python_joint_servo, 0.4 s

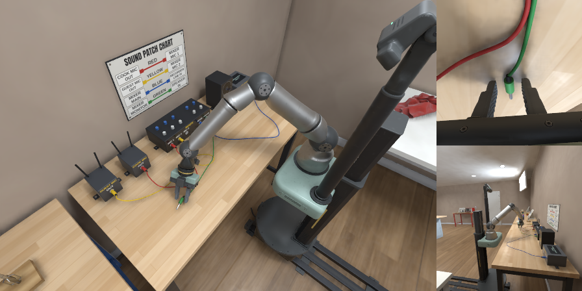R joints -30 47 25 91 16 31 -75, 388 530 19, -16 47 -87, -95 -32 0, 34. Torso joints 504. Base. Camera -26 799 878, 42 -52 -74, -77 -63 1
arm.servo_j([-0.532, 0.818, 0.443, 1.590, 0.277, 0.548, -1.312])
arm.gripper.move(0.034)
torso.move(0.504)
base.move(0.000, 0.000, 0.000)

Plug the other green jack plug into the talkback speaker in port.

arm.servo_j([-0.535, 0.818, 0.440, 1.592, 0.279, 0.541, -1.306])
arm.gripper.move(0.001)
